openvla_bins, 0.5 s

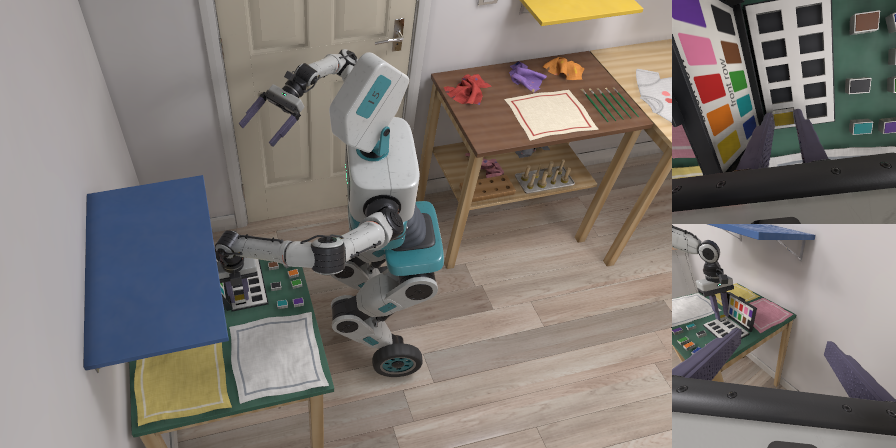R -256 -300 2009, -60 78 -18, -76 -50 41, 128. L -298 223 1886, -1 65 76, 97 -18 17, 31. Base. Camera 2419, 1 -65 -76

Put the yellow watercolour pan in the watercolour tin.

128 128 128 128 128 128 255 128 130 130 128 128 127 56 128 128 128
